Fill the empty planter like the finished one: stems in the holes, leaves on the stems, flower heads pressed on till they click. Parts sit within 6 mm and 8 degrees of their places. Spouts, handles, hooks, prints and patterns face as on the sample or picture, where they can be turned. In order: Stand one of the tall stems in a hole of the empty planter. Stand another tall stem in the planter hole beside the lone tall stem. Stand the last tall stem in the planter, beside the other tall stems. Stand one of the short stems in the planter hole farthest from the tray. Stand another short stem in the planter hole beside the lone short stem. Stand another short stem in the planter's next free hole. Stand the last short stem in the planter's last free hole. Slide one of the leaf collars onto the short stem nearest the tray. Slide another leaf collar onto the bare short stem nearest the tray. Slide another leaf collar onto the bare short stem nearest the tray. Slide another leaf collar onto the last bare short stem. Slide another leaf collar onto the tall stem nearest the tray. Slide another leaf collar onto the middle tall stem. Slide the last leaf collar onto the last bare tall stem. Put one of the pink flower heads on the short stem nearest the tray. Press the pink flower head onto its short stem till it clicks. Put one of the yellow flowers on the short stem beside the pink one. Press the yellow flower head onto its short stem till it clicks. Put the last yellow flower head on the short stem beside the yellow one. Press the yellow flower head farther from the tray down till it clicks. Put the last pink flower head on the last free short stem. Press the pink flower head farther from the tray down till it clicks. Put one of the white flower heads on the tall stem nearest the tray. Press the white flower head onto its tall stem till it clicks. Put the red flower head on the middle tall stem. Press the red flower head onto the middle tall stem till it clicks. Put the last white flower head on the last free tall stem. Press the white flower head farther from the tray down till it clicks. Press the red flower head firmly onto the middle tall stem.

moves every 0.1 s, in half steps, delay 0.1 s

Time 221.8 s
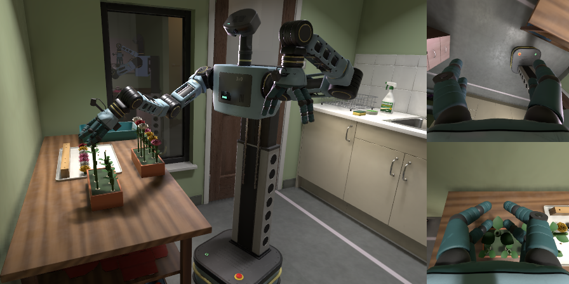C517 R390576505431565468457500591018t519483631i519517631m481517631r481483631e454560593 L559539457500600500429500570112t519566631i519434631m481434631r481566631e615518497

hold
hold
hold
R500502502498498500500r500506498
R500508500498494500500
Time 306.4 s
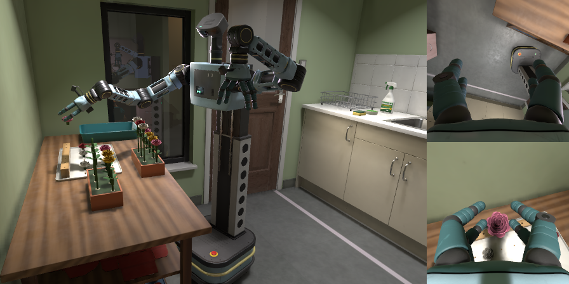C517 R328573596418556489486500599040t519472631i519529631m481528631r481472632e405563670 L525539501500600500429500570112t519566631i519434631m481434631r481566631e582518541

R486438496500518500500
R492462498
hold
Rm500495499
hold
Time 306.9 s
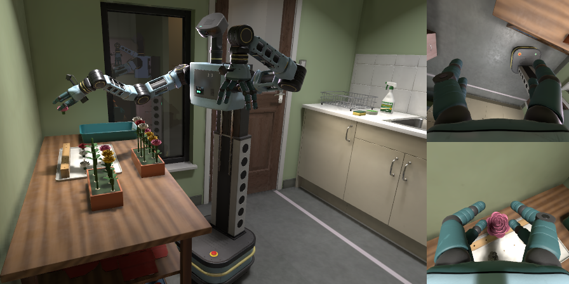C517 R325562595417556500500500600040t519472631i519529631m481528631r481472631e404556660 L526539501500600500429500570112t519566631i519434631m481434631r481566631e582518541

hold
Rr500505499
hold
Rm500495500
R500500506
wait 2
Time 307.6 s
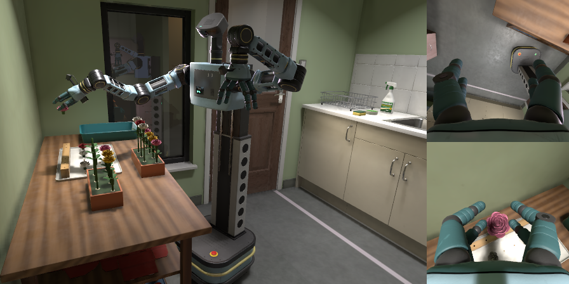C517 R325562595417556500500500600040t519472631i519529631m481528631r481472631e404556660 L525539501500600500429500570112t519566631i519434631m481434631r481566631e582518541

Rm500496499r500505500
hold
hold
B500503503
B501512511
